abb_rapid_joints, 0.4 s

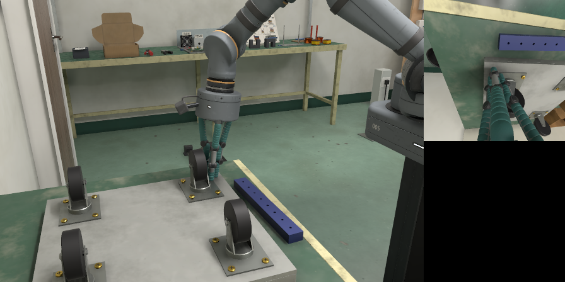R joints -47 85 43 92 -1 47 73, 534 -122 826, 15 4 -99, -75 66 -8, 14. Torso joints 696. Base. Camera 754 651 1215, -26 -90 -36, -96 29 -2
MoveAbsJ [-47.5,85.2,43.2,91.9,-1.1,46.9,72.8], vmax, fine, tool0;
g_MoveTo 14.4;
Set_torso [695.9];
Set_base [0.0,0.0,0.0];

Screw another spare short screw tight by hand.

MoveAbsJ [-51.6,86.0,42.2,93.9,-6.0,41.8,116.7], vmax, fine, tool0;
g_MoveTo 0.0;
Set_base [0.0,-0.1,0.0];
